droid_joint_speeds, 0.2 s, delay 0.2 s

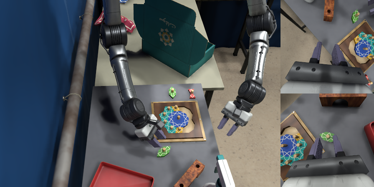R joints 11 1 -16 61 46 -48 112, 494 -60 71, 34 59 -73, 87 -50 0, 32. L joints 8 26 -28 81 52 -44 140, 484 201 123, 42 -48 -77, -75 -66 0, 32. Torso joints 746. Base. Camera 1063 -152 997, -66 2 -75, 3 100 0

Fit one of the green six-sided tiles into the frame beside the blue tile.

[0.13, -0.09, 0.00, -0.35, 0.08, 0.16, -0.17, 0.76, 0.00, 0.00, 0.00, 0.00, 0.00, 0.00, 0.00, 0.66, 0.000, 0.000, 0.000, 0.00]
